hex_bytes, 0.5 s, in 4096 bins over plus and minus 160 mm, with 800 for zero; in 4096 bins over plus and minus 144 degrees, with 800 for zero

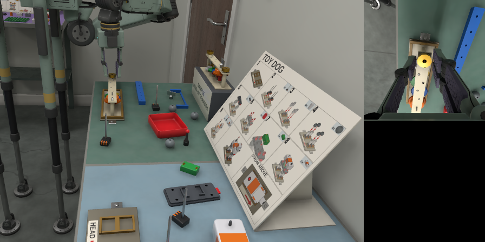R -210 406 1116, 3 100 1, 95 -4 32, 30. Base. Camera 497, 5 46 89, 100 -10 0

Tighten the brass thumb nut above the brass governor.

7FA80A80781580E48CBF7800800800
